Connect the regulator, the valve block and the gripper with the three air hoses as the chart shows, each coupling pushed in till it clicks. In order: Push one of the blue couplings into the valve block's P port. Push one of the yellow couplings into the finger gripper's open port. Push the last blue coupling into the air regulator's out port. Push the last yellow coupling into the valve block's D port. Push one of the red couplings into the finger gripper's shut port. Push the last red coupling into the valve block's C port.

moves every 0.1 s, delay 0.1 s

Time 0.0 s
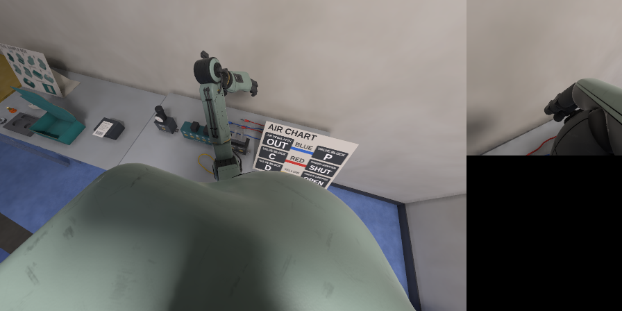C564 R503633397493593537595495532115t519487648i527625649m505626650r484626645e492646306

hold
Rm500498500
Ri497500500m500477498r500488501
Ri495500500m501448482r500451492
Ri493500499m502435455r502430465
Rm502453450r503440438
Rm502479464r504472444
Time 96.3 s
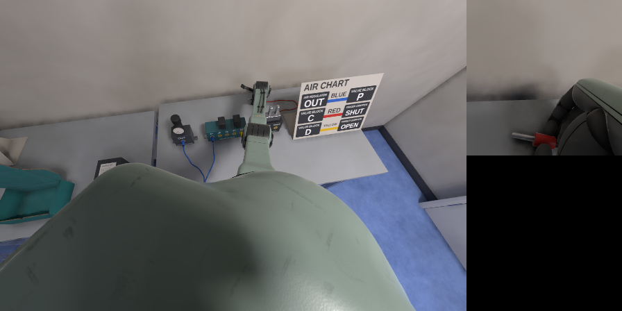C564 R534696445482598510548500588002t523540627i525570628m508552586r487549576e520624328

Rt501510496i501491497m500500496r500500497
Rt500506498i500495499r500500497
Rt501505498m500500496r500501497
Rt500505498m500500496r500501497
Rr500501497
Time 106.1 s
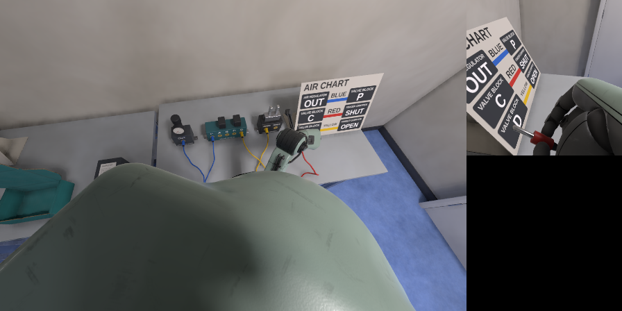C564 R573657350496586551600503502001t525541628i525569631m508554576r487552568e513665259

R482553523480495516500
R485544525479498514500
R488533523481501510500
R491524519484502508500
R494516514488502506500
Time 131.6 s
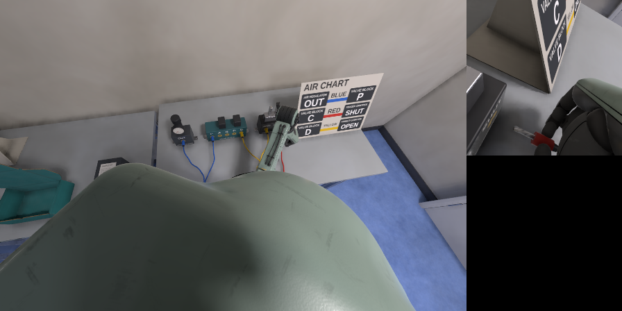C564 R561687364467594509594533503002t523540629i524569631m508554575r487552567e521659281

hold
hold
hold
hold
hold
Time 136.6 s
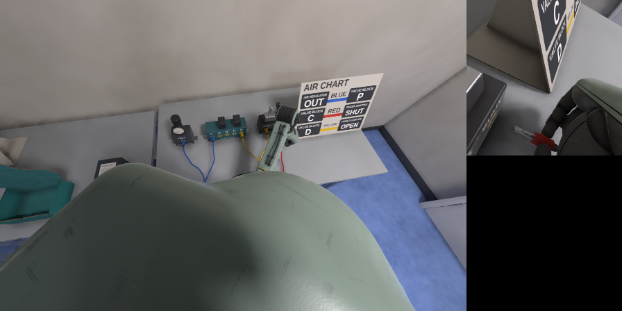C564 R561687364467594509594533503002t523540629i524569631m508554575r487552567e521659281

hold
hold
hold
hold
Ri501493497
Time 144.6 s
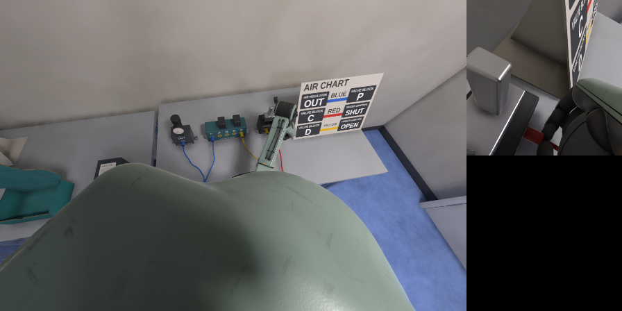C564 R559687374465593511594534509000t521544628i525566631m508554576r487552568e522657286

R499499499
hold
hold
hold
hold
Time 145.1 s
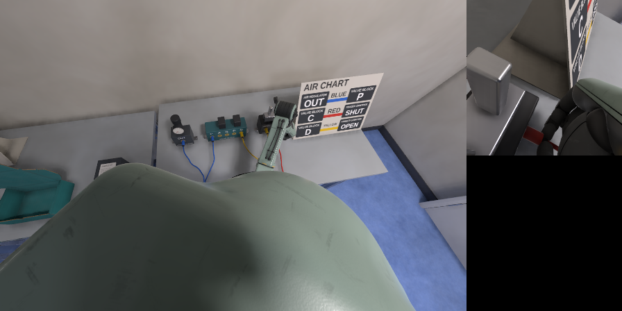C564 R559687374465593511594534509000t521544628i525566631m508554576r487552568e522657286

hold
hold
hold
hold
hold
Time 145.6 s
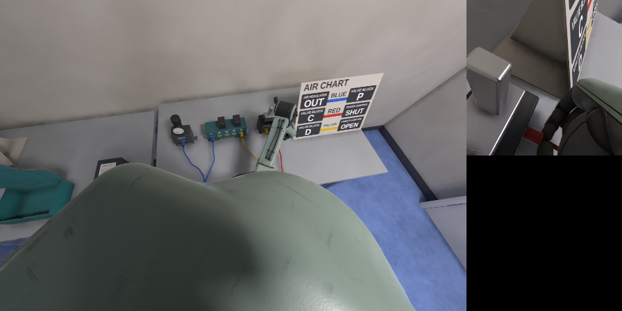C564 R559687374465593511594534509000t521544628i525566631m508554576r487552568e522657286

hold
hold
hold
hold
hold
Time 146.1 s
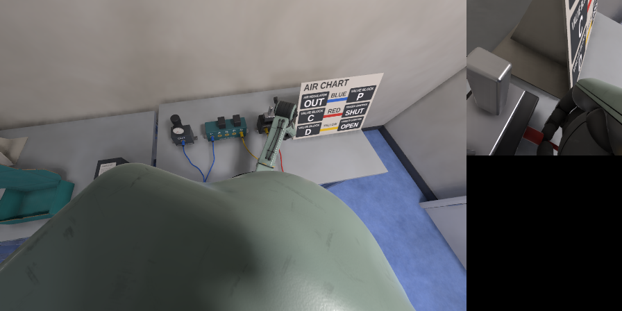C564 R559687374465593511594534509000t521544628i525566631m508554576r487552568e522657286

hold
hold
hold
hold
hold
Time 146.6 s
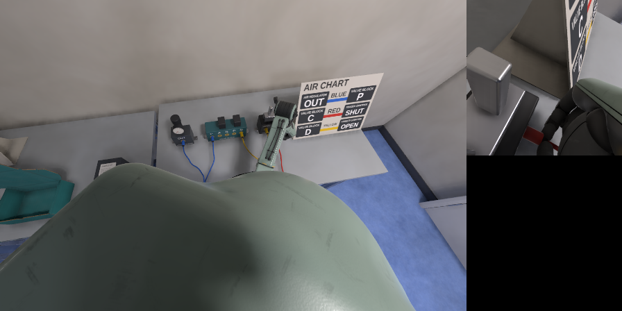C564 R559687374465593511594534509000t521544628i525566631m508554576r487552568e522657286

hold
hold
hold
hold
hold
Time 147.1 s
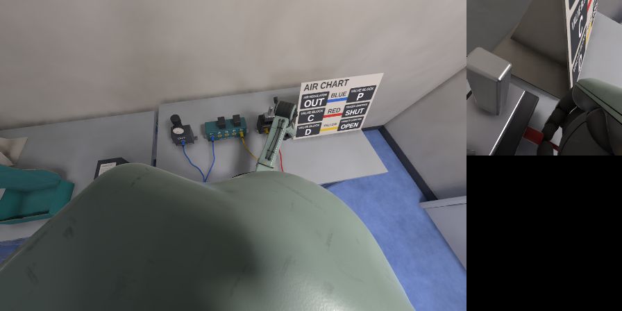C564 R559687374465593511594534509000t521544628i525566631m508554576r487552568e522657286

R499499500
R499499501
Rt502511494i502488493m500500503r500499502
R499499501t502502498i501499497m500498508r500499506
Rt501496500i499507499m500499509r500496509
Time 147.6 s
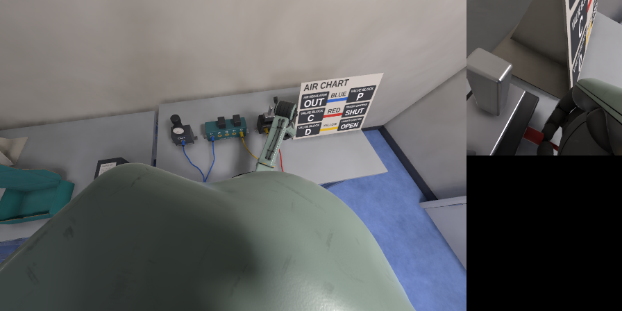C564 R559687374465593511594534509000t521544628i525567631m508553579r487551570e522657286

R499499501t501495501i499508500r500497508
Rt501495501i499507500m500500503r500499506
Rt500497501m500500503
Rt500499500i500500501r500500502
R501498499t500499500i500500501m500500503
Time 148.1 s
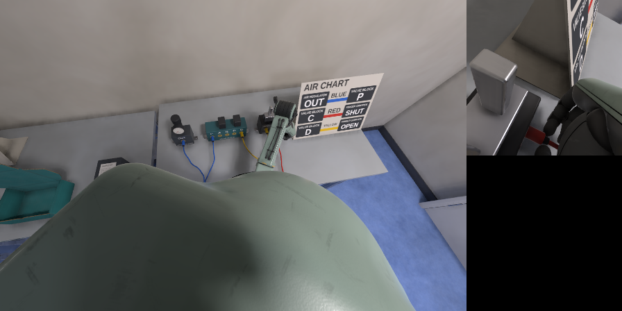C564 R559687374465593512594534510006t522538629i524575630m508552587r487549579e522657286

R503490498t500495500i500504500m500500503
R506481497501498498500t500494501i499505500
R503480493505491493500t500495500i499504499
R499483490508485488500t500498500
R499486485509482486500
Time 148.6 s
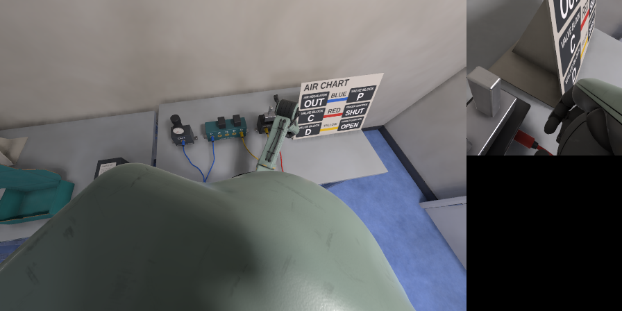C564 R560678372473595514594523523014t522533629i523580630m508552590r487548580e520659282

R504486483510480486500
R511487483510479485500
R517488484509479485500
R521489485508479484500
R524489486508480484500
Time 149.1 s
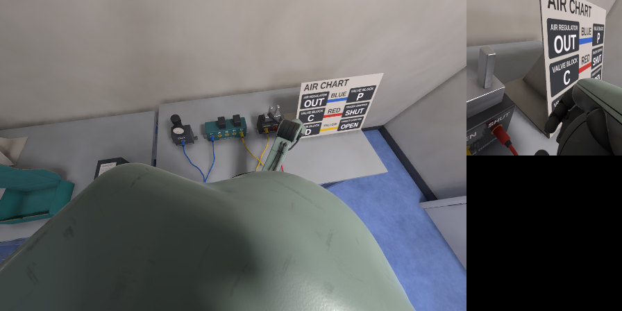C564 R567672364491597523582494557014t522533629i523580630m508552590r487548580e516664267

R525490487508481483500
R525491487508481482500
R524492487508482482500
R524491487508484482500
R523492488508486482500
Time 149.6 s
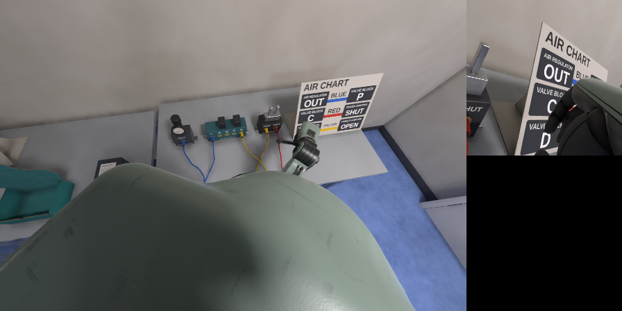C564 R583665357514591539546459579014t522533629i523580630m508552590r487548580e513666253

R522493489507487482500
R522493489507489482500
R521493489507490481500
R520494489507490481500
R520494490507491482500
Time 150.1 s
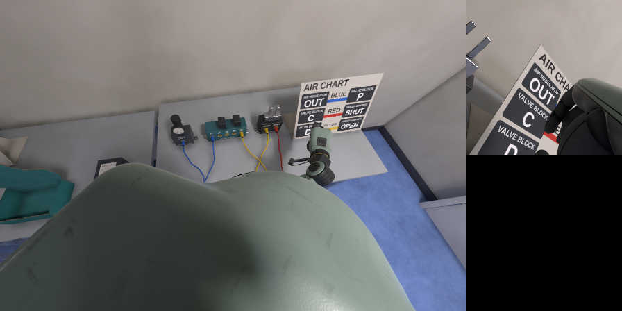C564 R595661352534576556510438578014t522533629i523580630m508552590r487548580e512666250

R519494491506492483500
R517495492505494485500
R514496494505495487500
R510497495504496490500
R506498497502498494500
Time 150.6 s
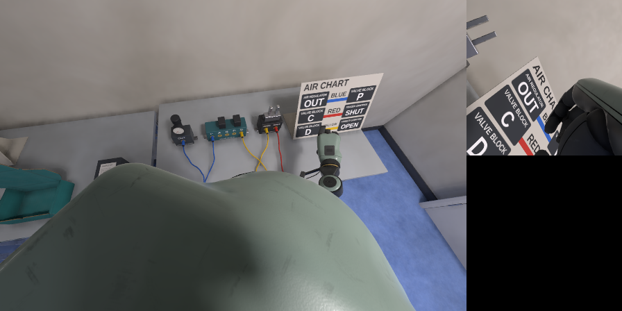C564 R604657348544560567485432571014t522533629i523580630m508552590r487548580e514666250

R503500499501500497500
hold
R500500500500500500500
hold
B499500500
B493500499
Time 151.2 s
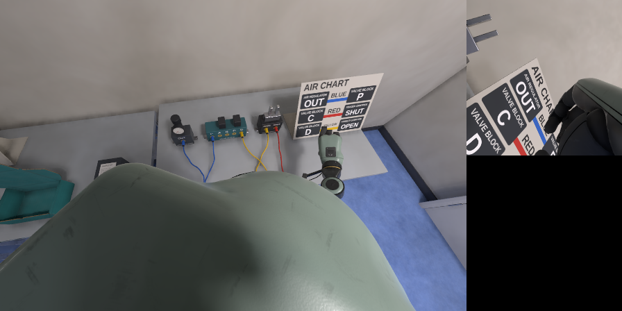C564 R605657348546557568481431570014t522533629i523580630m508552590r487548580e514666250

B484500497
R498499498 B475500496
B467500494
B459500492
B453500491
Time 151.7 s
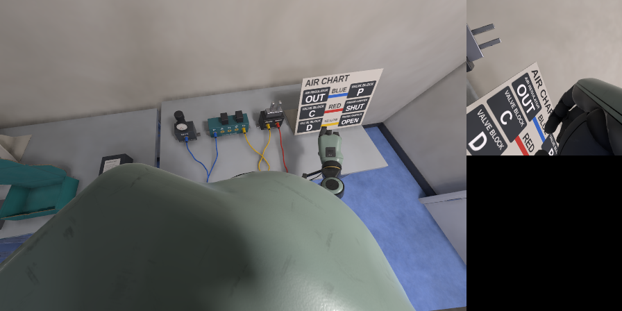C564 R605657348546557568481431570014t522533629i523580630m508552590r487548580e513666248

B448501491
B444501490
B441501491
B440501491
B440501490
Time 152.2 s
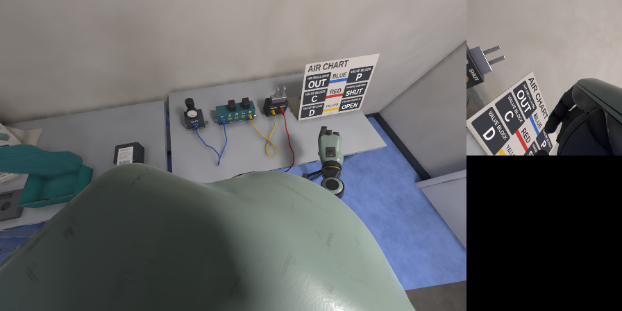C564 R605657348546557568481431570014t522533629i523580630m508552590r487548580e514666250

B442500491
B445500491
B450500491
B456500491
B463500493
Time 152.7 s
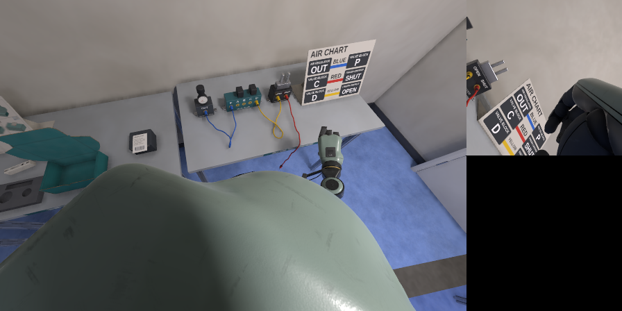C564 R605657348546557568481431570014t522533629i523580630m508552590r487548580e513666249

B471500494
B480500496
B489500498
hold
hold
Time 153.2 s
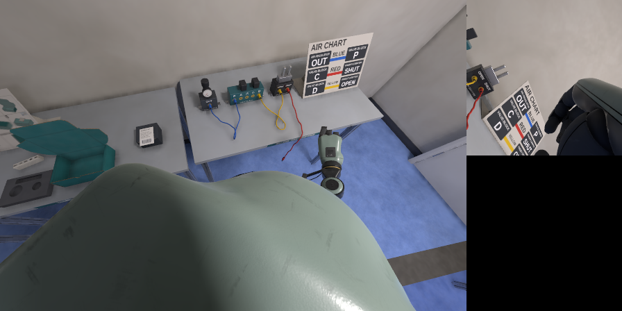C564 R605657348546557568481431570014t522533629i523580630m508552590r487548580e515666251

hold
hold
hold
R500501500
R500506500e500506500
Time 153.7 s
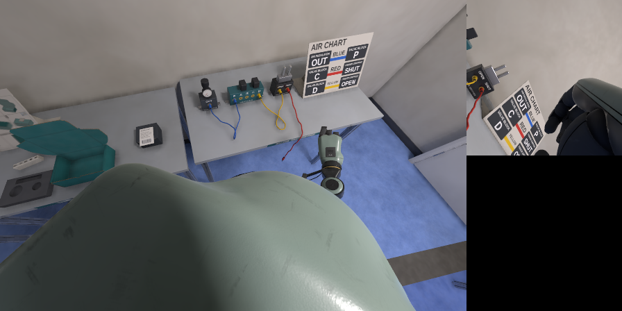C564 R605657348546557568481431570014t522533629i523580630m508552590r487548580e515666250

R500512500e500513500
R500517500e500519500
R500522500e500521500
R500527500e499521499
R500525500e499520499
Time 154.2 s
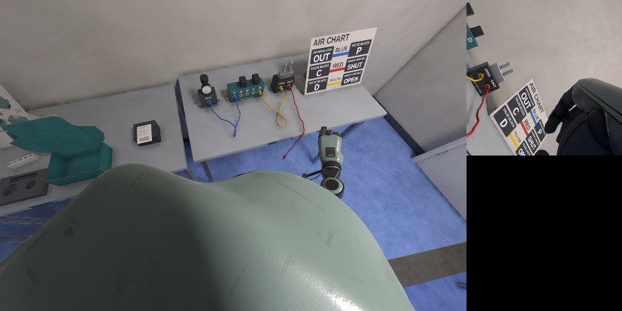C564 R605658348546557568481431570014t522533629i523580630m508552590r487548580e514667250

R500521500e500520500
R500520500e500520500
R500520500e500520500
R500520500e500520500
R500519500e500520500
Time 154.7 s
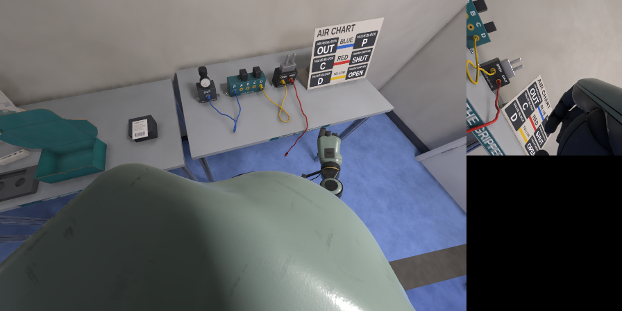C564 R605659348546557568481431570014t522533629i523580630m508552590r487548580e514666250

R500519500e500520500
R500519500e500520500
R500519500e500520500
R500519500e500520500
R500518500e500520500
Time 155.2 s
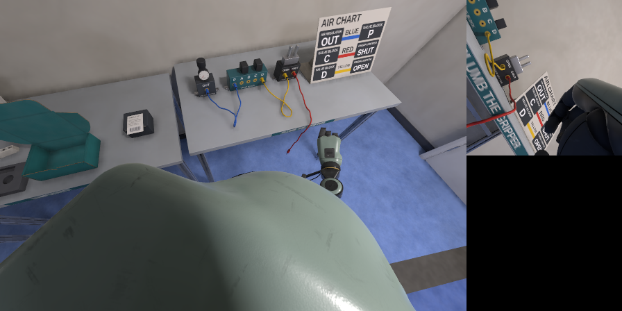C564 R605659348546557568481431570014t522533629i523580630m508552590r487548580e514666250

R500514500e501520501
R500508500e501514501
hold
hold
hold
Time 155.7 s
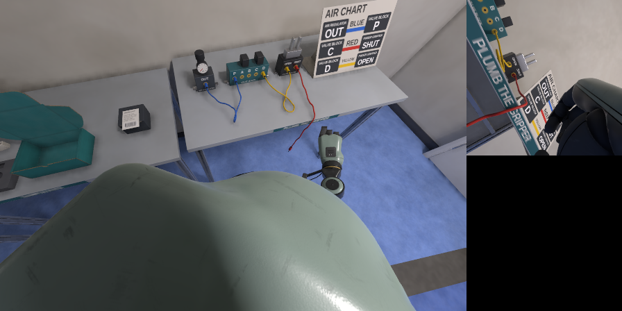C564 R605657348546557568481431570014t522533629i523580630m508552590r487548580e514666250

hold
hold
R493511501497497496500
R485524502493493492500
R477537503489489488500
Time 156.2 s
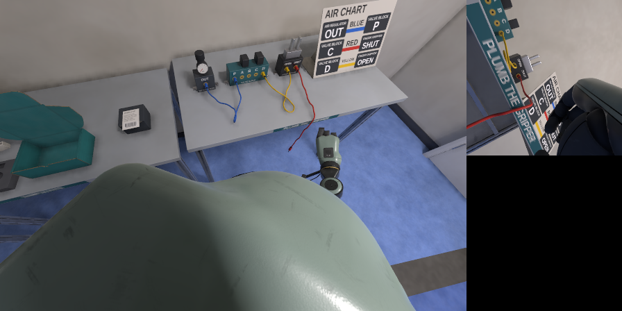C564 R602662348546558567474436573014t522533629i523580630m508552590r487548580e513666249

R471545503486486485500
R468551503486484483500
R468552502487482483500
R469551501488481483500
R471549500489481483500
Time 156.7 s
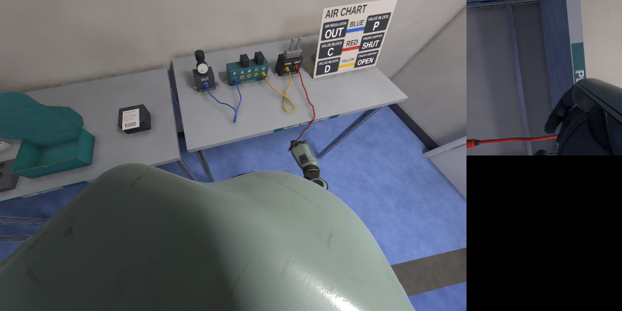C564 R585689349545559567436470570014t522533629i523580630m508552590r487548580e508666247

R477539500492483485500
R484528500494486488500
R491516500495489491500
R496508499497492493500
hold
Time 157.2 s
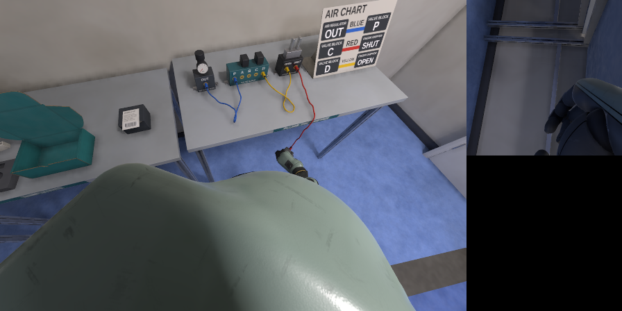C564 R577703349541557571417492555014t522533629i523580630m508552590r487548580e508666247

hold
hold
hold
R500507505501503497500
R501514511502506494500
R501519515504509493500
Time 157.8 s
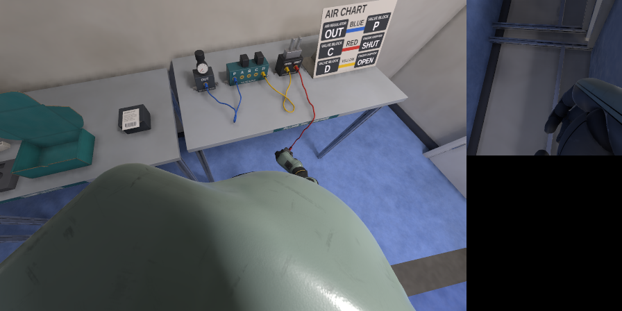C564 R577704350543555571416495555014t522533629i523580630m508552590r487548580e508666247

R504521518504510492500
R507522520504509492500
R510520521504508493500
R514516521502506495500
R517511522501503497500
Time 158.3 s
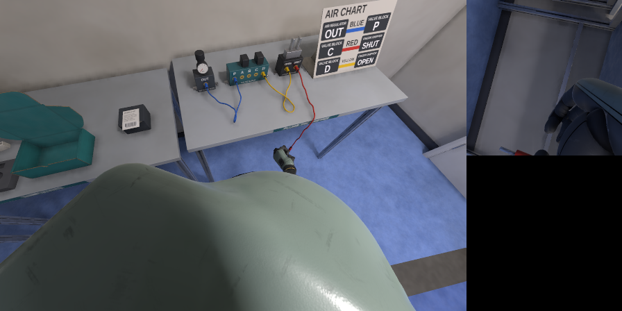C564 R582716361562543565427502568014t522533629i523580630m508552590r487548580e509666249

R519508521
R519507519
R516505515
R511503511
R506502506
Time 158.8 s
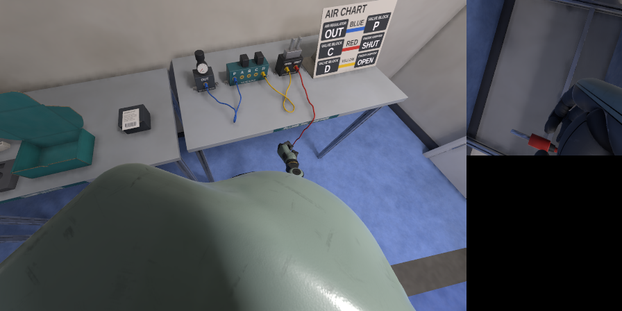C564 R591720371564541565428503569014t522533629i523580630m508552590r487548580e519665259

hold
hold
hold
hold
hold
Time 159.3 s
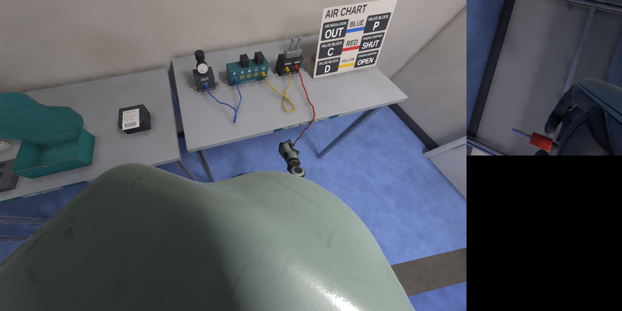C564 R592720372564542565428503569014t522533629i523580630m508552590r487548580e520665259

hold
hold
hold
hold
Rt500503500i500497500
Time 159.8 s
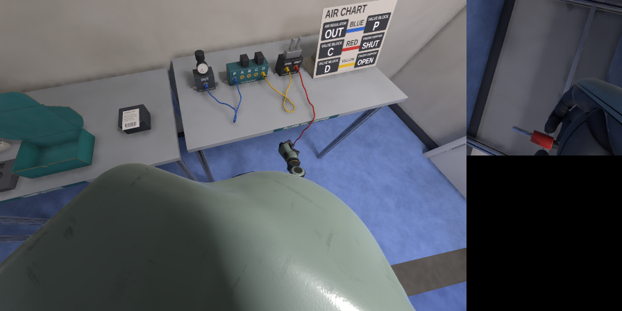C564 R592720372564542565428503569014t522533629i523580630m508552590r487548580e520665259

Rt500505500i501495500
hold
Ri501495500
Ri500496501
Rt500501500i500496501
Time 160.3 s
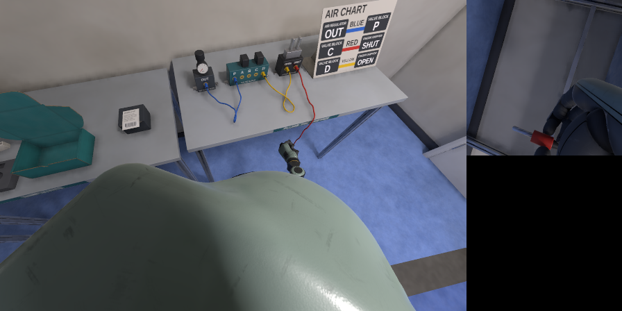C564 R592720372564542565428503569006t522538629i524573631m508552590r487548580e520665259

Rt500502500i500495500
Rt500503500i501494500
Rt500501499i500497498m500500499
Rt501507496i502492495m500500497r500501497
Rt502514493i503488492m500499496r500500496
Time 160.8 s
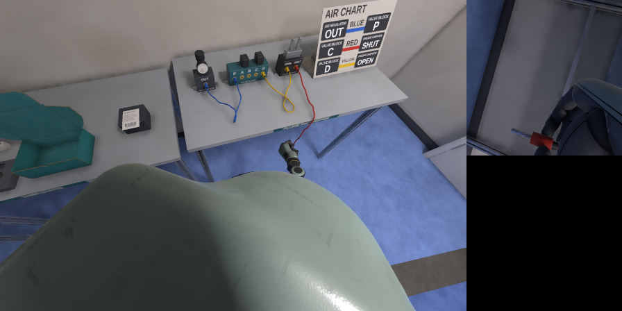C564 R592720372564542565428503569003t522538629i524569630m508552589r487548579e520665259

Rt502516492i503486492m500500496
Rt502517492i502485492m500500496r500500497
Rt502516493m500500496r500500497
Rm500500496r500500497
Rt504515493m500500496r500501497
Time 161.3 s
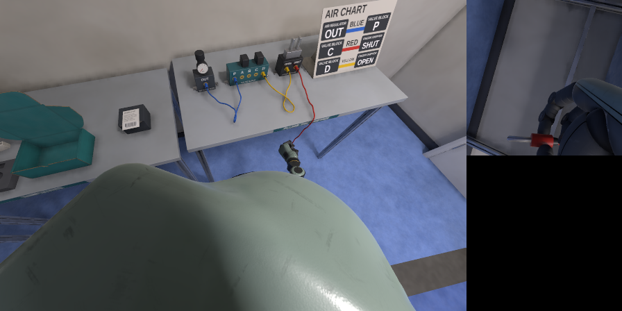C564 R592720372564542565428502569000t520541628i531567630m508552583r487549574e520665259

Rt505515493m500500496r500501497
R500497499501501501500
R501486493503501504500t506515493i496486492m500501497r500501497
R502474486504501509500
R502461479506502513500t504516492m500501498r500501497
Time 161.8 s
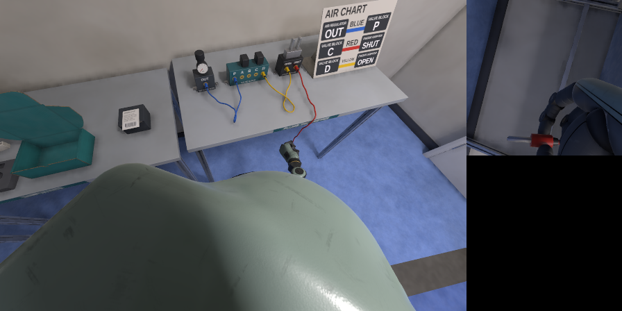C564 R592716370562543565429497570001t521540628i527568630m508553578r487550570e519665258

R501452474508502516500
R498448472508503518500
R496448474507503518500
R494446477507504518500
R493445482506504517500
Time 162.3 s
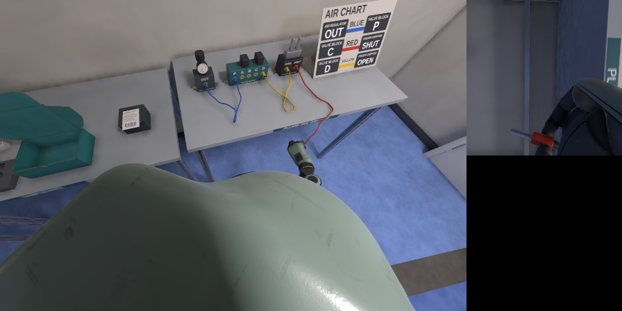C564 R591690356551552569438466571001t522540628i524568630m508553576r487551567e512666250

R489444489505505516500
R486443495504507515500
R484444500503508514500
R483446504503509512500
R481449509503509511500
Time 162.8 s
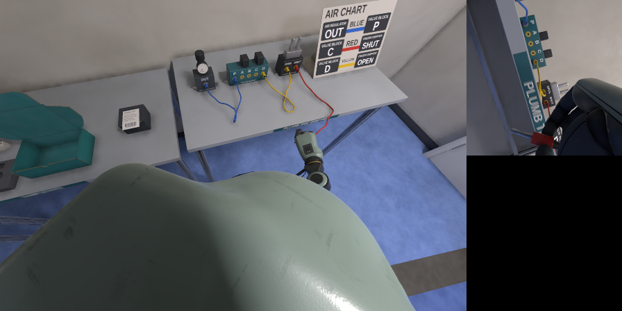C564 R582657352543562566463445575001t522540628i525568630m508553576r487551567e507666247

R479452514503509511500
R478455519503509510500
R477459524504509510500
R475464528505509511500
R474468531505510511500
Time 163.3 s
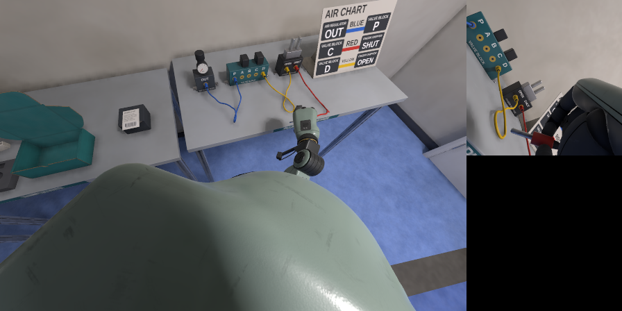C564 R570633363541567562489436576001t522540628i525568630m508553576r487551567e511666252

R474473533505510511500
R475480535505510511500
R475485536505510511500
R475489537505511511500
R475492538505512511500
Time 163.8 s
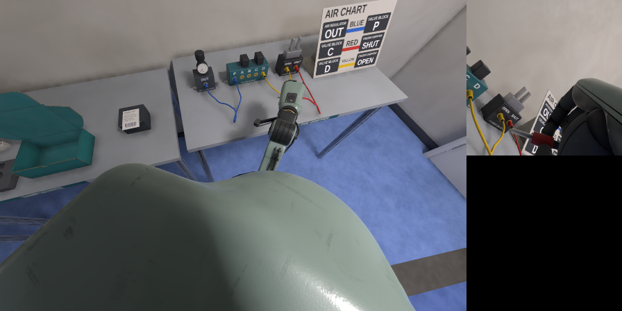C564 R555623383538570560519431570001t522540628i525568630m508553576r487551567e513664268

R475496539504513512500
R476502540504515513500
R478508540504517513500
R481516539505518512500
R485524537505519512500
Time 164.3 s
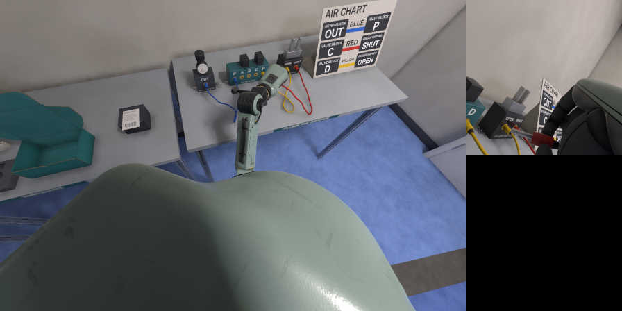C564 R544624402537575555551434555001t522540628i525568630m508553576r487551567e509659284

R488529534505519512500
R490531532506518510500
R491532530507516508500
R493530528507513506500
R495527525507511505500
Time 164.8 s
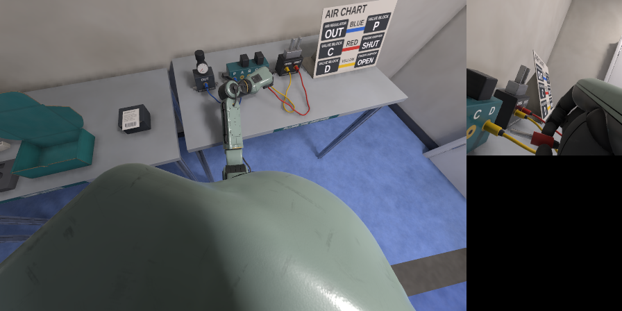C564 R538641420541576551576441526001t522540628i525568630m508553576r487551567e501651299

R497520520506507503500
R497513513505504502500
R498506506
hold
hold
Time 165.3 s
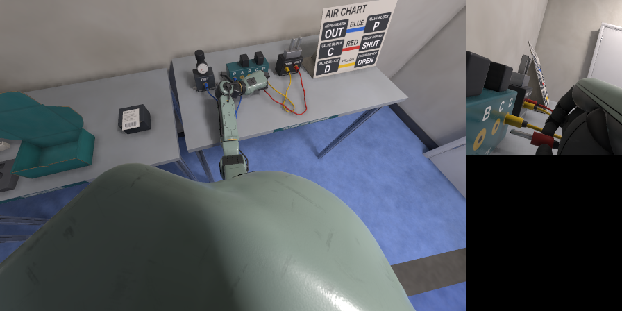C564 R536649429543573553581443513001t522540628i525568630m508553576r487551567e499646307

hold
hold
R500500501
R498500508500501500500
R496501514501502500500
R496501516
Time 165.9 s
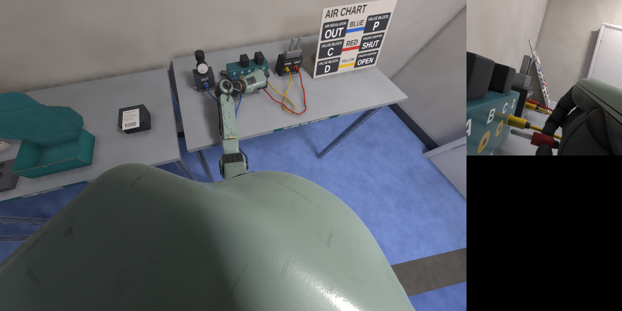C564 R535649432543573553581443512001t522540628i525568630m508553576r487551567e498643310

R497500513
R498499507
hold
hold
R499500501
